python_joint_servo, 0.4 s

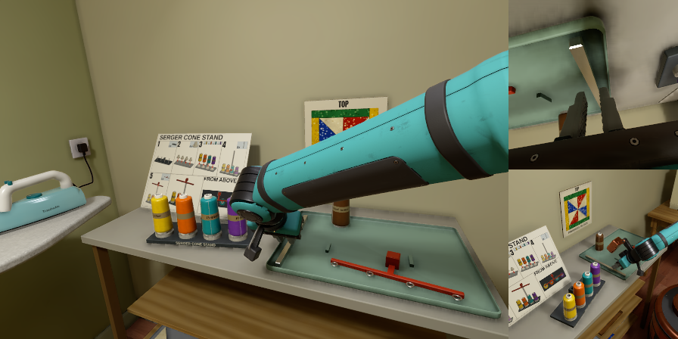R joints -43 -9 123 -47 55 87, 546 265 46, 63 -23 -75, 34 94 0, 18. Camera -54 282 379, 96 8 -25, 7 -100 -6
arm.servo_j([-0.742, -0.164, 2.152, -0.818, 0.953, 1.517])
arm.gripper.move(0.018)

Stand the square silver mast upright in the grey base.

arm.servo_j([-0.729, -0.144, 2.179, -0.844, 0.911, 1.552])
